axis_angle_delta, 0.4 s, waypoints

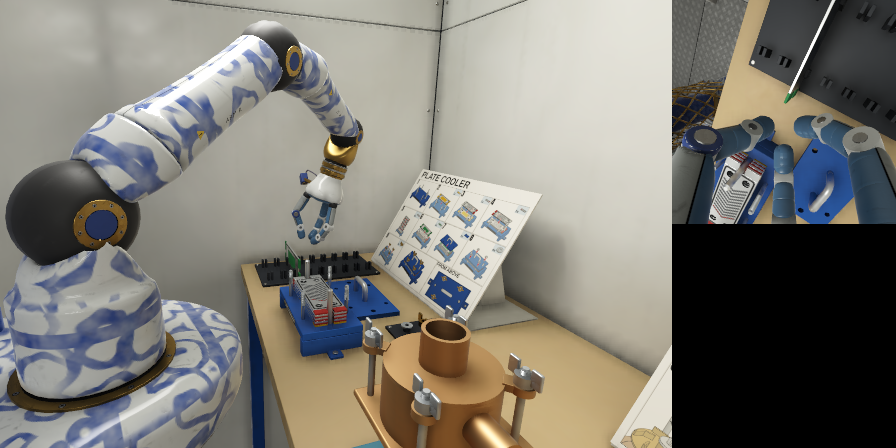R 513 287 977, -29 14 -95, 88 -36 -32, 21, tips 0 -18 146, 16 9 146, -16 9 147. Base. Camera 53 -462 1232, 56 79 -25, 82 -57 2

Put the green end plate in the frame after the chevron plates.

position: 0.8 8.7 -2.7; rotation: 0.17 -0.97 0.19 20.7; gripper: 2.0; thumb: 0.0 0.1 0.0; index: 0.0 0.1 0.0; middle: 0.0 0.0 0.0
base: 0.0 0.0 0.0
